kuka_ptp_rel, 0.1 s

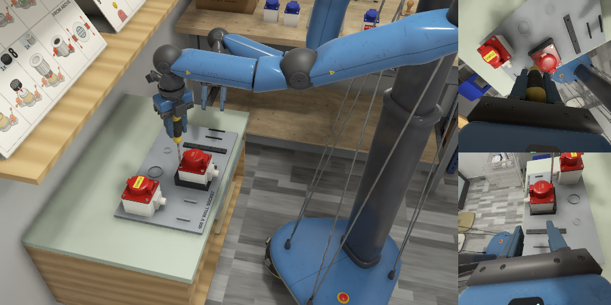R joints 45 -2 107 52 -108 93, 412 -314 163, 43 64 -64, 83 -55 0, 47. L joints -39 58 36 0 -94 135, 582 -191 230, 0 0 -100, -100 -10 0, 30. Torso joints 845. Base. Camera 868 694 1025, -33 -64 -69, -89 46 -1

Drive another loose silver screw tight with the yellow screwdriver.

R: PTP_REL {A1 0.01, A2 -0.04, A3 0.07, A4 0.01, A5 -0.02, A6 0.01}
L: PTP_REL {A1 0.04, A2 -0.72, A3 1.63, A4 0.03, A5 -0.85, A6 -12.13}
L: GRIP(0.0)
